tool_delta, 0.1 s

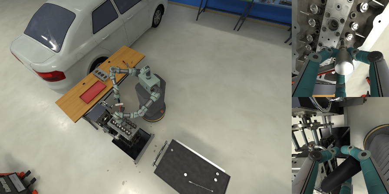R -565 1585 875, -19 97 -15, 92 23 32, 18, tips 0 -10 147, 11 4 147, -5 30 145. L -466 1538 486, -8 99 -13, 29 -10 -95, 15, tips 0 24 145, 12 -4 146, -8 -4 145. Base. Camera 2515, -7 87 49, 100 9 0

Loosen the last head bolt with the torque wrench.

R506438505500499492497t500500500i492505498m514441478 L498501500500501487512t499464477i470518474m526527471 B500500500
